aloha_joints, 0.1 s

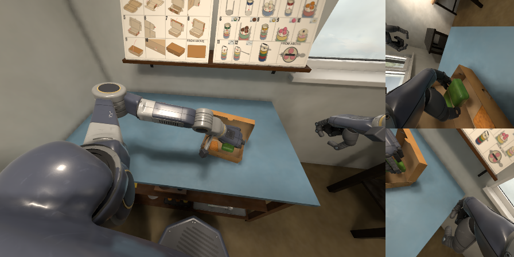R joints 59 90 -72 89 90 -71 -9, 550 -252 212, 5 -7 -100, 79 61 0, 10, tips 17 29 106, 18 65 108, 6 43 74, -10 40 66, -21 39 59. L joints 42 88 -102 108 62 -37 -13, 494 43 86, 49 6 -87, -13 99 0, 51, tips 15 -12 125, 24 -77 125, 6 -78 126, -10 -43 56, -22 -42 51. Torso joints 514. Base. Head 27 48. Camera 104 35 574, 60 30 -74, 45 -89 0
[0.726, 1.530, -1.778, 1.885, 1.080, -0.641, -0.224, 0.53, 0.015, -0.012, 0.125, 0.024, -0.077, 0.125, 0.006, -0.078, 0.126, -0.010, -0.043, 0.056, -0.022, -0.042, 0.051, 1.032, 1.567, -1.254, 1.553, 1.573, -1.233, -0.163, 0.10, 0.017, 0.029, 0.106, 0.018, 0.065, 0.108, 0.006, 0.043, 0.074, -0.010, 0.040, 0.066, -0.021, 0.039, 0.059, 0.514, 0.000, 0.000, 0.000, 0.470, 0.836]

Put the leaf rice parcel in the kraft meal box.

[0.715, 1.480, -1.830, 1.849, 1.009, -0.601, -0.210, 0.37, 0.016, -0.024, 0.124, 0.023, -0.071, 0.125, 0.006, -0.072, 0.124, -0.010, -0.043, 0.056, -0.021, -0.041, 0.052, 1.031, 1.569, -1.253, 1.552, 1.574, -1.235, -0.163, 0.10, 0.018, 0.030, 0.106, 0.017, 0.064, 0.107, 0.006, 0.043, 0.074, -0.010, 0.040, 0.066, -0.021, 0.039, 0.059, 0.513, 0.000, 0.000, 0.000, 0.468, 0.836]
